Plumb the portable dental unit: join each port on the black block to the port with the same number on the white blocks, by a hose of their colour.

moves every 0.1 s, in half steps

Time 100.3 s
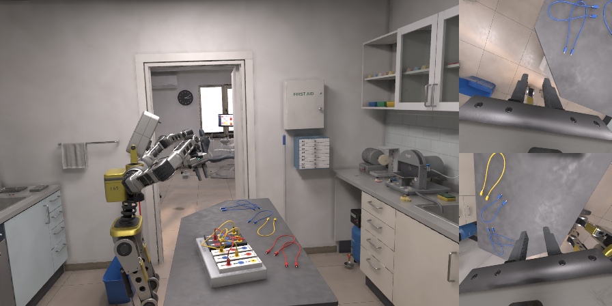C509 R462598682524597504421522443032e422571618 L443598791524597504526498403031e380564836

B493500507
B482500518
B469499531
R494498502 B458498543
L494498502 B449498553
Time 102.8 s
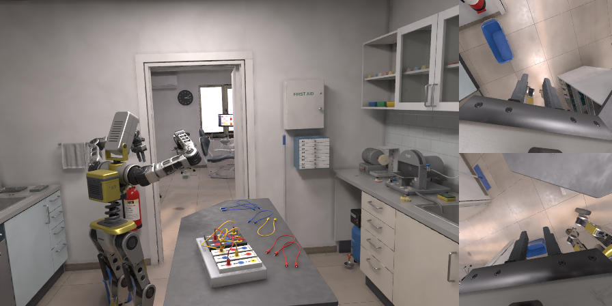C509 R428598788513597520487522403032e445571709 L336599848513597520588498453031e259564831

B559503560
B553503554
B546502547
B537502538
L501498497 B527501528
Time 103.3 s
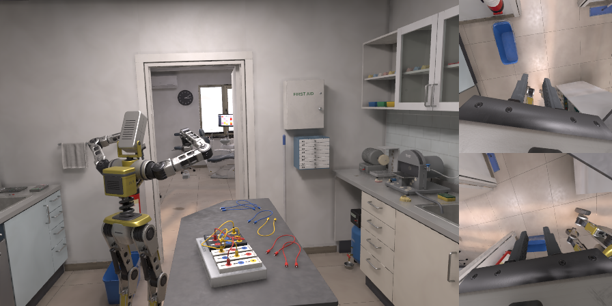C509 R428599830509597522505522403032e460571759 L326599872509597522595498470031e253564842

R499498496 B517500517
R501498494
L502498496 B503500498
L501498497 B506500494
B513500491
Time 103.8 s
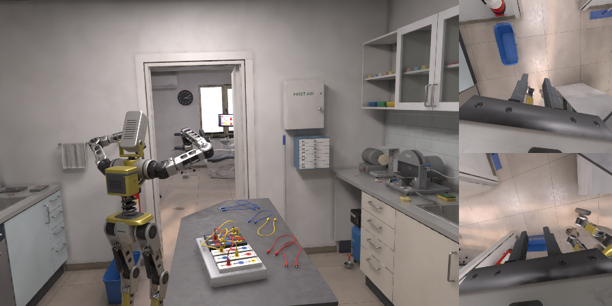C509 R429598834509597523506522403032e462571766 L327598875509597523596498471031e254564845

B518500489
B523500486
B528499482
B532499479
R503502501 B536499477
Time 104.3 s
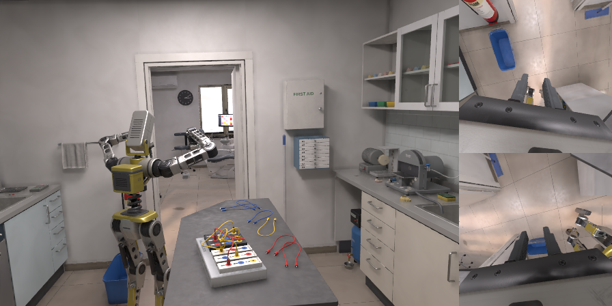C509 R440598841511597522500522403032e467571771 L341598889510597522594498465031e265564862

B541499474
B545499471
B548499468
L503500501 B552499466
B555498464
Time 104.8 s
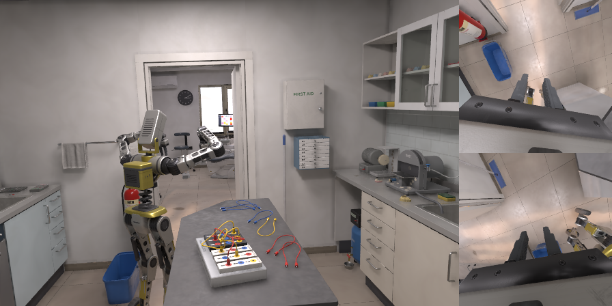C509 R460598852513597521488522403032e479571779 L368598912513597520589498454031e288564893

B558498461
B561497459
B564497458
B566497457
B568498456
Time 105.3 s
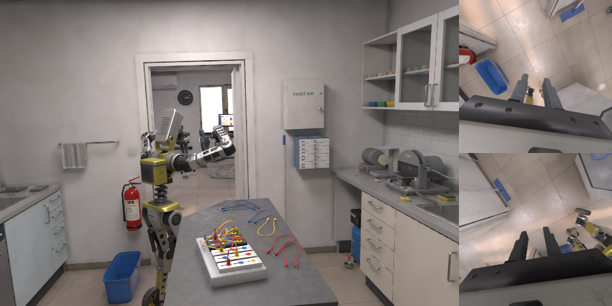C509 R490598863516597518473522406032e496571787 L409598937516597518580498440031e326564930

B570497454
B571497453
B572497453
L502500499 B572497452
B573497452
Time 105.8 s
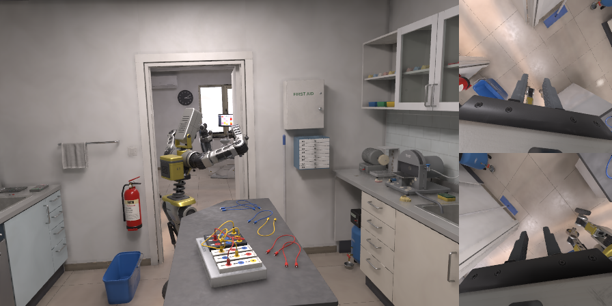C509 R525598869520597515456522413032e517571793 L459598957519597515568498426031e376564965

B573497452
R502500499 B572497453
B572496453
B571497453
B569497454
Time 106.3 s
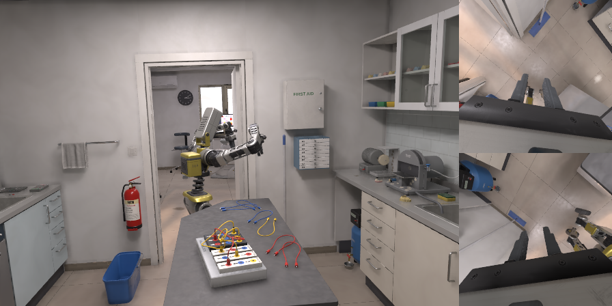C509 R561598868522597511441522423032e539571796 L512598967521597511553498415031e432564990

B567497456
B566497457
B564498458
B561498460
B557498462
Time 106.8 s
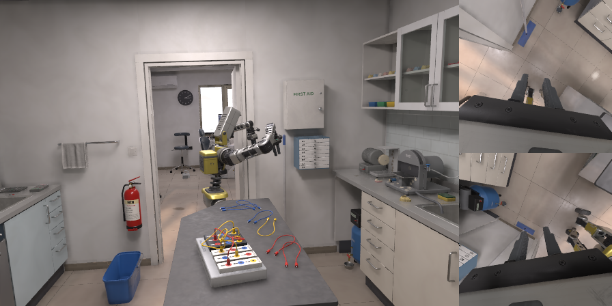C509 R592598863523597507429522433032e559571794 L559599968523597507539498408031e486564999

B554498464
B551498466
B548499469
B544499472
L498500501 B540499474
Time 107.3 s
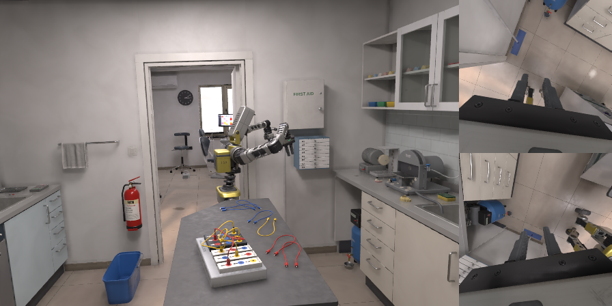C509 R615598855524597504421522442032e574571791 L595599963523597505527498404031e528564999

B535499477
B530500480
R498500501 B526500483
L497500502 B522500485
B517500489
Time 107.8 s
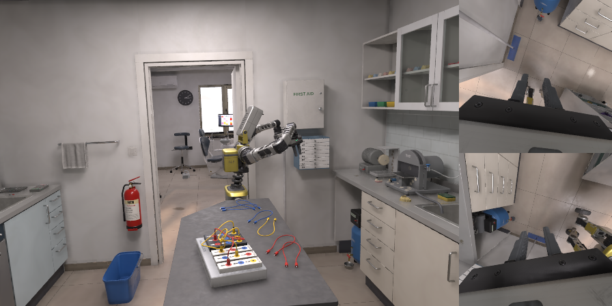C509 R627598849524597503417522448032e583571788 L615599959524597503520498402031e553564999

B512500492
R498498501 L497498499 B507500496
hold
hold
hold
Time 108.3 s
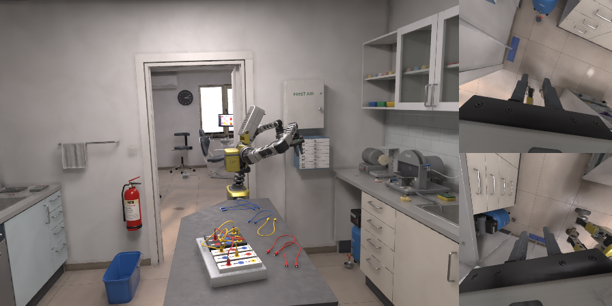C509 R629598849524597502417522449032e585571788 L617598958524597503519498402031e558564999

hold
hold
hold
B503500497
B508500492
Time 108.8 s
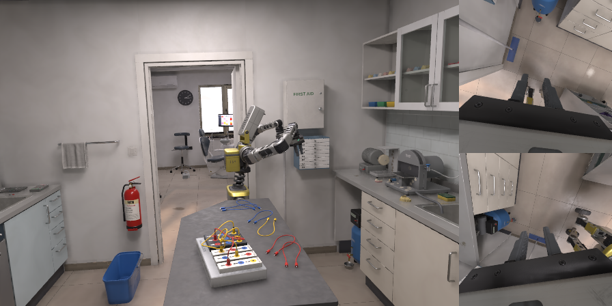C509 R629598848525597502417522449032e585571787 L618598958524597503518498402031e558564999

B513500487
B517500483
B522499479
B527499474
B531499470
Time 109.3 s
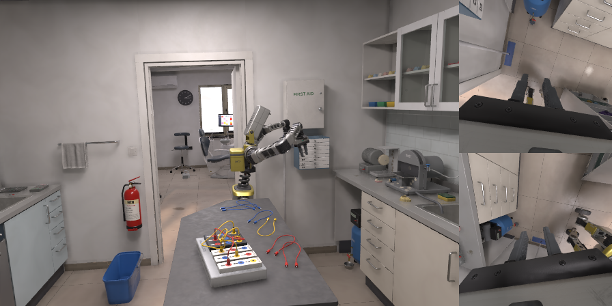C509 R637598840525597500413522456032e587571783 L635598950524597501510498401031e577564999

R502502499 B535499465
L502500499 B539499461
R501500497 B543499457
B547498454
B550497451
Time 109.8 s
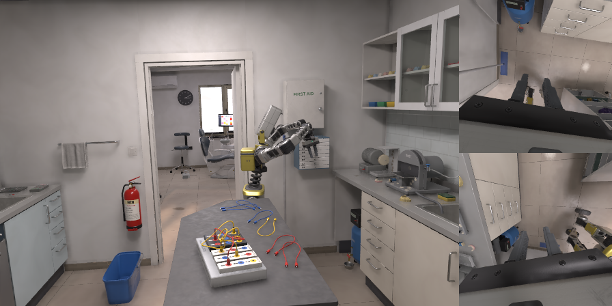C509 R650598822524597496407522471032e592572775 L667598931524597497494498400031e617564996

B553497447
B557497443
B560497441
B562497439
L501500497 B564496436
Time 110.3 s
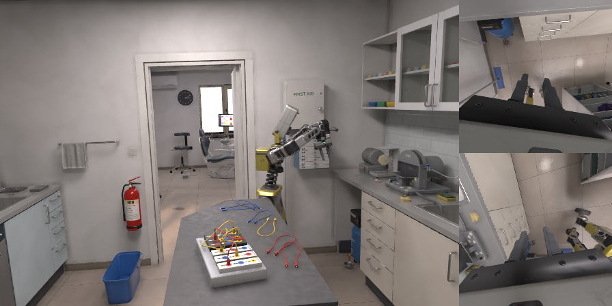C509 R664598793523597491403522493032e596572761 L705598896522597491472498404031e669564971

B567496433
B569496432
B570495431
B571495430
B572495428
